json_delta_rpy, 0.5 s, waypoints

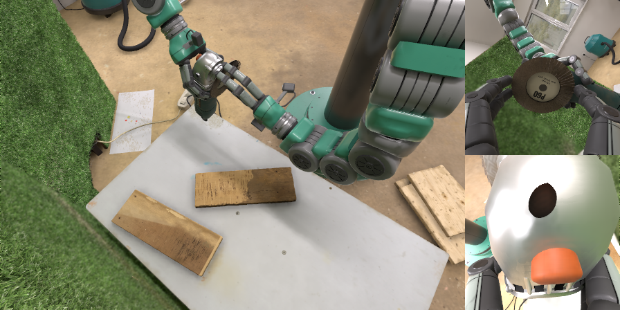R 597 -106 347, -10 64 -76, 99 16 0, 47, tips 0 -34 144, 12 29 146, -12 30 148. L 589 -43 409, 20 -94 27, -35 -32 -88, 98, tips 0 60 146, 12 -55 146, -12 -55 146. Camera 848 334 856, -28 -42 -86, -78 62 -6

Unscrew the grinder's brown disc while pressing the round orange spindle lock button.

{"right": {"position": {"x": 0.4, "y": 1.3, "z": 3.8}, "rotation": {"roll": -4.7, "pitch": -0.6, "yaw": 0.0}, "grip": 0.25, "thumb": {"thumb_x": 0.0, "thumb_y": 28.0, "thumb_z": -6.0}, "index": {"index_x": 0.0, "index_y": -25.1, "index_z": -8.0}, "middle": {"middle_x": 0.0, "middle_y": -33.0, "middle_z": -15.0}}, "left": {"position": {"x": 0.1, "y": -1.4, "z": 0.2}, "rotation": {"roll": -0.1, "pitch": 0.0, "yaw": 0.0}, "grip": 0.63, "thumb": {"thumb_x": 0.0, "thumb_y": -41.1, "thumb_z": -3.8}, "index": {"index_x": 0.0, "index_y": 31.6, "index_z": -1.8}, "middle": {"middle_x": 0.0, "middle_y": 32.4, "middle_z": -1.8}}}
